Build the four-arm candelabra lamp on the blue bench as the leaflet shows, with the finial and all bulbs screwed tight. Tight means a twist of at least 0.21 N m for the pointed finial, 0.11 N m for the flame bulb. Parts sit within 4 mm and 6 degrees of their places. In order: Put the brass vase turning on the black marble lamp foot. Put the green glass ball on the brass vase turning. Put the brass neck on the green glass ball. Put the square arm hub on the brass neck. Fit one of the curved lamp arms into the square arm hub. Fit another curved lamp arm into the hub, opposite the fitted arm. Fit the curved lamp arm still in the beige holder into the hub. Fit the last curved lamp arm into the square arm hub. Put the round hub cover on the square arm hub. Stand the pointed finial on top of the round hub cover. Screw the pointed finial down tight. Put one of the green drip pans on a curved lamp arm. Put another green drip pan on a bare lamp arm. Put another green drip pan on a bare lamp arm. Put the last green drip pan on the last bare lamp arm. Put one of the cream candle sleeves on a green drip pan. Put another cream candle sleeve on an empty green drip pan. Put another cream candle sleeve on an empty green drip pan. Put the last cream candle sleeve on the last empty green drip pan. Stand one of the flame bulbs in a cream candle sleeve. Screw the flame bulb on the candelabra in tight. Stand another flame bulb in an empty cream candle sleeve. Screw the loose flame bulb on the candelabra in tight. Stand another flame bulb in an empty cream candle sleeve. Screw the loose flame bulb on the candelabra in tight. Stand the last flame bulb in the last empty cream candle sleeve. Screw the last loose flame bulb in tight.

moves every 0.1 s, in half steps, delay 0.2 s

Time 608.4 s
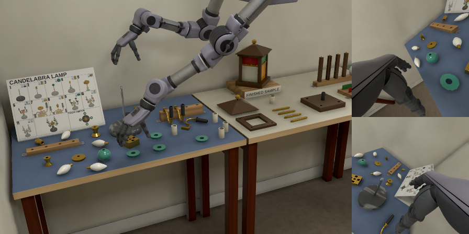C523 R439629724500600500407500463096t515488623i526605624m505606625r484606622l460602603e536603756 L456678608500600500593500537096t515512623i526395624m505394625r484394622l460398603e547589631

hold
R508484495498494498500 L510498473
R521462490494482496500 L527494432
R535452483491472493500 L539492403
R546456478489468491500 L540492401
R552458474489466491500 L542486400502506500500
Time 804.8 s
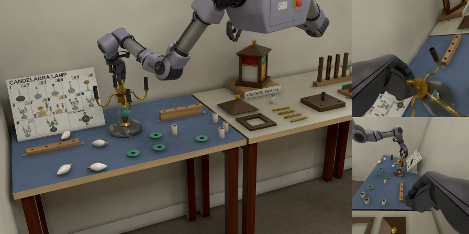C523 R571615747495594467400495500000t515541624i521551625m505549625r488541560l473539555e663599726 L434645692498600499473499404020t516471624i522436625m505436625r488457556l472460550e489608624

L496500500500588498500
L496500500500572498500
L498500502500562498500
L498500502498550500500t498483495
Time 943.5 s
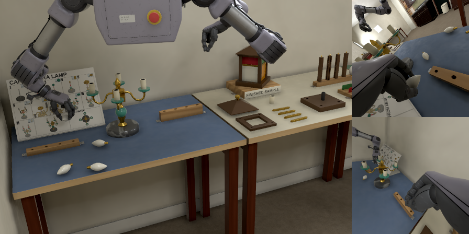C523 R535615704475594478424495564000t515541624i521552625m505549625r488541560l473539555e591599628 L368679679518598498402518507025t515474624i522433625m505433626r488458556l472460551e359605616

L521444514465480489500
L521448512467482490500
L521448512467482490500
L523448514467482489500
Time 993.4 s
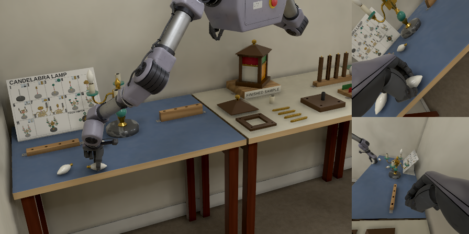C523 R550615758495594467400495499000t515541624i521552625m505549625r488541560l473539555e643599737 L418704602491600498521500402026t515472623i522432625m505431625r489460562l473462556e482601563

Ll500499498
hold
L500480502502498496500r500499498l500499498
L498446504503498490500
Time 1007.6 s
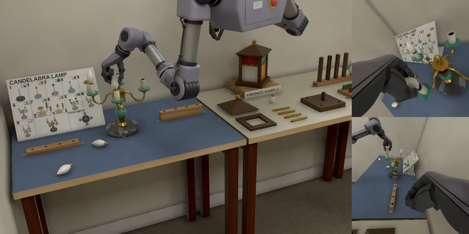C523 R551615758495594467400495499000t515541624i521552625m505549625r488541560l473539555e643599737 L433635664500600499587500450025t515474624i522434625m505434624r489460563l473462556e503625600

L504500500502606498500r500500497l500500498
L504500500502606498500t501485496l500499498
L504502500502608498500r500499497l500499498
L502502498502604496500
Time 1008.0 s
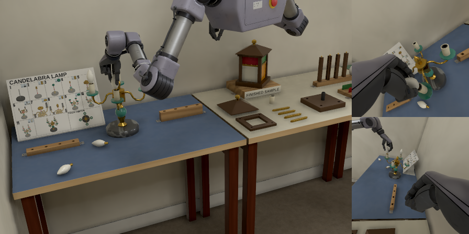C523 R550615758495594467400495500000t515541624i521552625m505549625r488541560l473539555e643599737 L433635663499600499526499403025t515474624i522434625m505434625r489460560l473462554e479605572

L500500498500606496500t501486497r500499498l500499498
L500500500500610498500
L502500500502610498500t501487497r500499498
L502500500500602498500m500506498l500499499
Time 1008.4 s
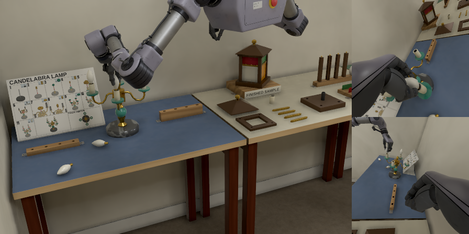C523 R550615758495594467400495499000t515541624i521552625m505549625r488541560l473539555e643599737 L433635663499600499453499412025t515474624i522434625m505434625r488459557l472461552e467601580

L500500502500566498500t501488497i500505498r500499499
Lt500489497m500505498
L502500500498506500500
Lt500487496i500506498m500506498
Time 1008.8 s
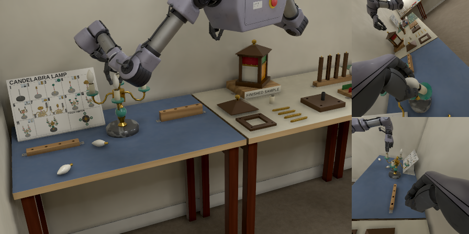C523 R550615758495594467400495499000t515541624i521552625m505549625r488541560l473539555e643599737 L433635663500600501417500444025t516474624i522434625m505434625r488457556l472460551e465605596

Lt501485496i500507498
L500500500t501488497i500505499m500505498
L496500500500498500500t500496500i500502500m500502500
L494500500500496500500t500501500i500499500m500499500
L496500500500492500500
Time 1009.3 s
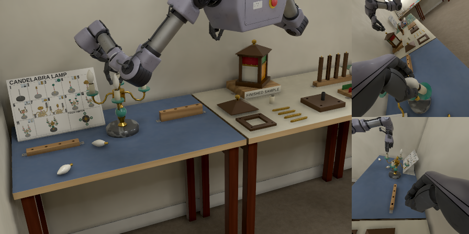C523 R550615758495594467400495499000t515541624i521552625m505549625r488541560l473539555e643599737 L433635663500600500417500444026t515475624i522434625m505434625r488457556l472460551e465606596

L498500500500482500500t500501500i500499500m500499500
L498500500500448500500t500501500i500499500m500499500
L500502500500412500500t500503500i500497500m500497500
L500502498500394500500t500505500i500496500m500496500
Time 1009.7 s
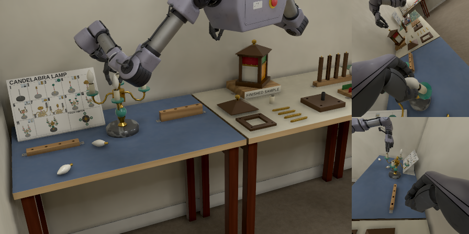C523 R550615758495594467400495500000t515541624i521552625m505549625r488541560l473539555e643599737 L433635663500600499429499430030t515477624i522432625m505432625r488457556l472460551e465604590

L502500500502392500500t500503500i500496500
L502498504504390502500i500498500
L502500504504392502500m500498500r500502504l500502504
L500500504502390502500i500499500r500503506l501503505
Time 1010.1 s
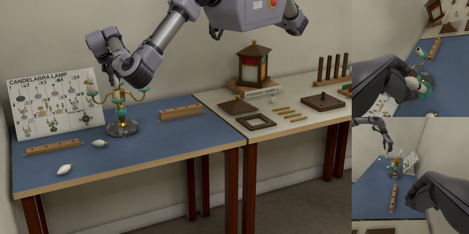C523 R550615758495594467400495500000t515541624i521552625m505549625r488541560l473539555e643599737 L433635663500600499498499400037t515480624i523428625m505429625r488457556l472460551e471600571

L500500502502390502500r500503507l501502506
L500500502500386502500r500501506l500501505
L500500500498390502500
L500500502498388500500r500499503l500500502
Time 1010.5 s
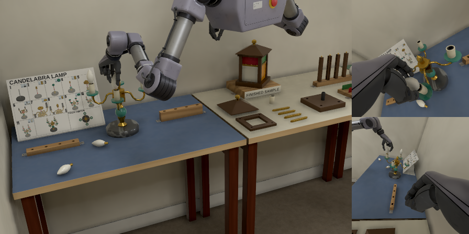C523 R550615758495594467400495499000t515541624i521552625m505549625r488541560l473539555e643599737 L432635664500600501570500428038t515480624i523427625m505427625r489461563l473462557e494619585

L502500500498396500500
L502498500498434500500
L502500500496474502500
hold
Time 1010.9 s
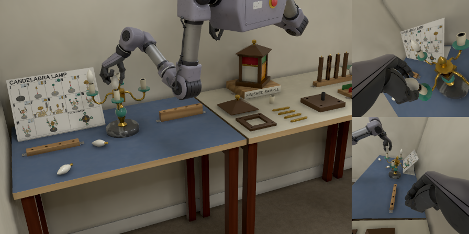C523 R551615759495594468400495499000t515541624i521552625m505549625r488541560l473539555e643599737 L433635664500600502599500488038t515480624i523427625m505427625r489460566l473462559e511627615

L502502502498500500500
Lt500498500i500501500m500502500
L500500500t500495500i500504500m500505500
Lm500505500
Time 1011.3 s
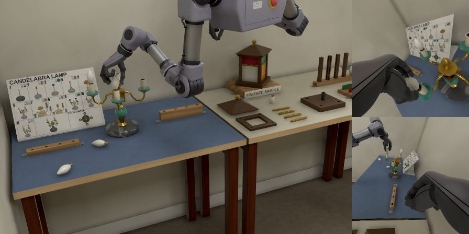C523 R550615758495594467400495499000t515541624i521552625m505549625r488541560l473539555e643599737 L433635664500600500600500490038t515480624i523427625m505427625r489460566l473462559e512627617

L500500500500502500500t500496500i500504500m500505500
Lt500501500i500504500
L500500500500504500500t500497499i500501500m500502499
L500500500500506500500t501490498i500503499m500504498r500500498l500500498
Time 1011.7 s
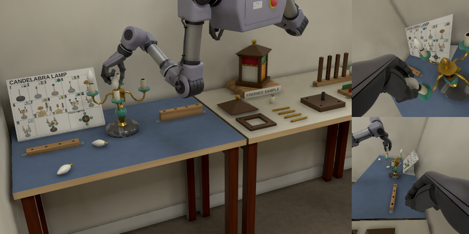C523 R550615758495594467400495499000t515541624i521552625m505549625r488541560l473539555e643599737 L433635664500600500599500489029t515477624i522432625m505433626r489460566l473462559e512627616

L500500500500514500500t501489498m500504498r500500497
L500500500500528500500t500493499i500501500m500503499l500500497
L500500500500560500500t500492499i500502500m500504499r500500497
L500500500500588500500t500491498i500503499m500505498r500500497l500500498
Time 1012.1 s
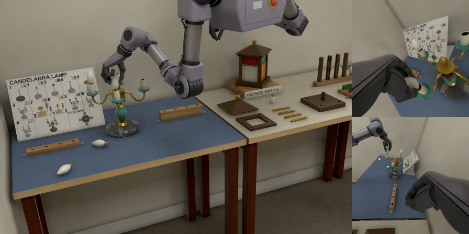C523 R550615758495594467400495499000t515541624i521552625m505549625r488541560l473539555e643599737 L433635664500600500598500478026t515474624i522433625m505433625r489460563l473462557e511627612

L500500498500602500500t501489497i500504499m500506498l500500498
L502500500500608500500t501488497r500500497l500500498
L504500500502608498500t500487497i500504499m500506498l500499498
L504500500502606496500t500486497i500506499m500508498r500499497l500499498
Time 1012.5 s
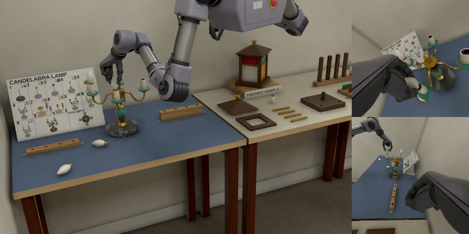C523 R550615758495594467400495499000t515541624i521552625m505549625r488541560l473539555e643599737 L433636664499600499561500421026t516474624i522433625m505433625r489460560l473462554e492617583

L502500498502608496500l500499498
L500500500502606498500
L500500500502604498500r500499498l500499499
L500500500502606498500
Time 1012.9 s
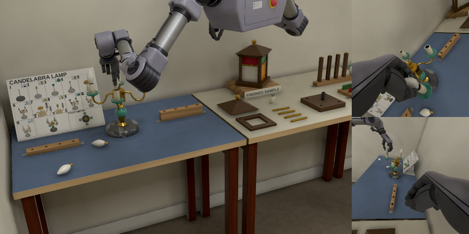C523 R550615758495594467400495500000t515541624i521552625m505549625r488541560l473539555e643599737 L433636663499600499488499401025t515474624i522434625m505434625r488459557l473461552e471600572

L500500500500606498500
L500500502500600498500
L502498502500566498500
hold
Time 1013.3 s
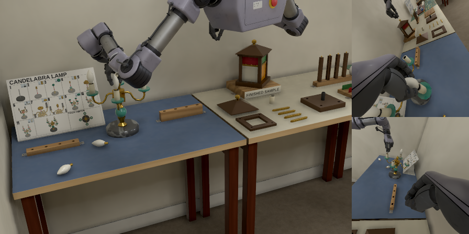C523 R550615758495594467400495499000t515541624i521552625m505549625r488541560l473539555e643599737 L433636663499600500424500435025t515474624i522434625m505434625r488458556l472461552e465605591

hold
hold
L498500502t500489497i500504499m500506498r500499500l500499499
L496500500500498500500t500496499i500501499m500502499r500499500l500499500
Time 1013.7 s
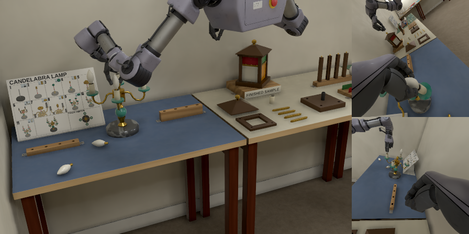C523 R550615758495594467400495499000t515541624i521552625m505549625r488541560l473539555e643599737 L433635663500600500417500444025t515474624i522434625m505434625r488458556l472461552e465606596

L496500500500494500500t500501500i500499500m500499500r500501500l500501500
L496500500500482500500r500501500l500501501
L498500502500448500500t500501500
L500502500500412500500t500501500i500499500m500499500
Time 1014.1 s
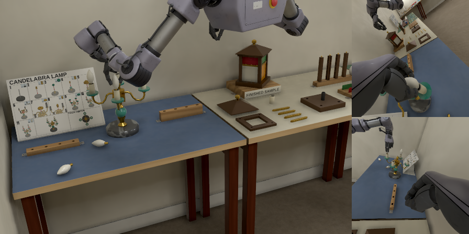C523 R550615758495594467400495499000t515541624i521552625m505549625r488541560l473539555e643599737 L433635663500600500421500439028t515476624i522432625m505432626r488458556l472461552e465605594

L500502498500394500500t500503500i500497500m500497500
L500500500502392500500t500504500i501495500m500494500r500501503l500501502
L500500504502390500500i501494500m500495500r500501505l500501504
L504500504502388502500i500497500m500497500r500500507l500501505
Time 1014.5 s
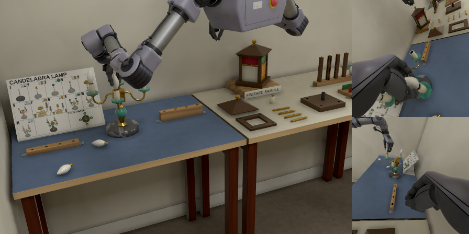C523 R550615758495594467400495500000t515541624i521552625m505549625r488541560l473539555e643599737 L433636663500600499478499403034t515478624i523429625m505429626r488458556l473461552e469599574

L502500504502388502500r500501506l500501505
L500500502502390502500i500501500r500501505
L498500500500390502500l500500502
L500500500500390502500
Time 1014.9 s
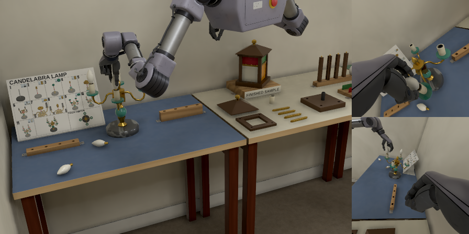C523 R550615758495594467400495500000t515541624i521552625m505549625r488541560l473539555e643599737 L433636664501600500555500416039t515480624i523426625m505426626r489460564l473462558e487613578

L502500500498390500500r500500501
L502500500496396500500
L502500502496430500500
L502500502
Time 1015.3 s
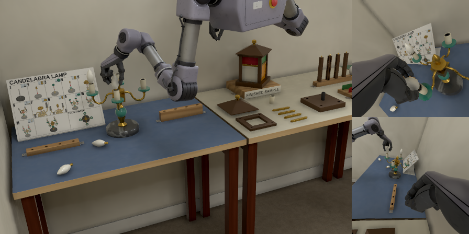C523 R550615758495594467400495499000t515541624i521552625m505549625r488541560l473539555e643599737 L432635664500600501598500478039t515480624i523427625m505426626r489460566l473462559e509627611

hold
hold
hold
hold
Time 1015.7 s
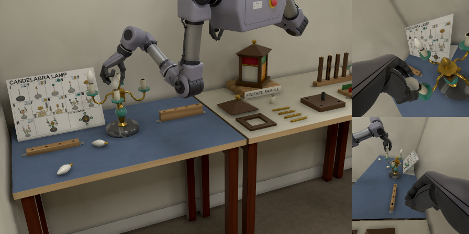C523 R550615758495594467400495499000t515541624i521552625m505549625r488541560l473539555e643599737 L433635664500600500599500490039t515480624i523427625m505426626r489460566l473462559e512627617

Lt500497500i500503500m500504500
Lt500495500i500504500m500506500
Li500504500
L500500500500502500500t500496500i500504500m500505500
L500500500500504500500t500501500i500502500m500501500
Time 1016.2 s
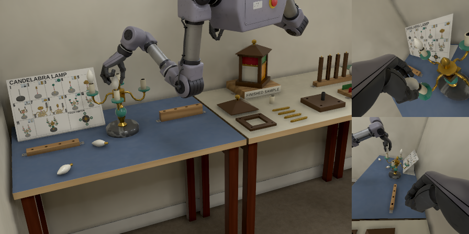C523 R550615758495594467400495499000t515541624i521552625m505549625r488541560l473539555e643599737 L433635664500600500599500490032t515477624i523430625m505431626r489460566l473462559e512627617

L498500500500506500500t500496499m500502499r500500499
L500500500500514500500t501489498i500503499m500505498r500500497l500500498
L500500500500528500500t501484496i500506498m500507497
L500500500500558500500r500500497l500500497
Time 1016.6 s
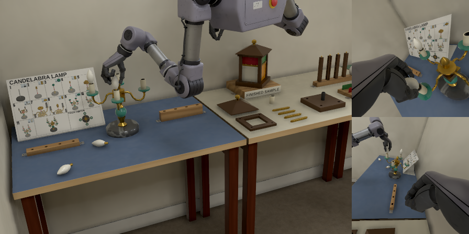C523 R550615758495594467400495499000t515541624i521552625m505549625r488541560l473539555e643599737 L433636664500600500599500484027t515475624i522433625m505433625r489460565l473462559e511627615

L498500500500588500500t500485496i500506499m500509497r500500497
L500500500502604500500l500500498
L502500500502606500500r500500497l500500498
L504500500502608498500r500499497l500500498
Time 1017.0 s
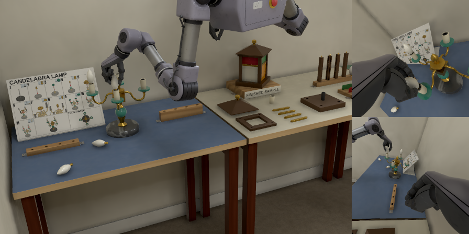C523 R550615758495594467400495499000t515541624i521552625m505549625r488541560l473539555e643599737 L433636664500600499581500442025t515474624i522434625m505434625r489460561l473462556e498622592

L502500500502608498500
L502500500502606498500r500499498l500499498
L500500500502604498500
L500500500502606498500r500499498l500499498
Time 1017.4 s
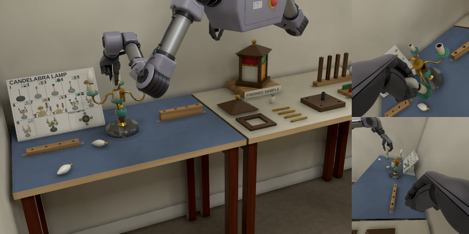C523 R550615758495594467400495500000t515541624i521552625m505549625r488541560l473539555e643599737 L433636664499600499517499402025t515474624i522434625m505434625r488459558l473462554e475602571

L500500500500608498500
L500500500500608498500
L500500500500604498500r500499499l500499499
L500498502500566498500
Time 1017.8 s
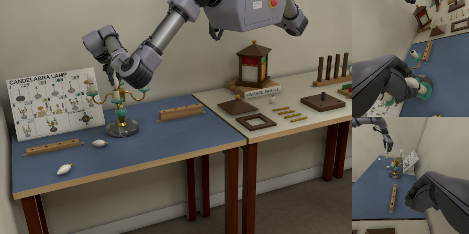C523 R550615758495594467400495499000t515541624i521552625m505549625r488541560l473539555e643599737 L433636663499600499444499417025t515474624i522434625m505434625r488458556l473461552e466603586

hold
hold
hold
hold
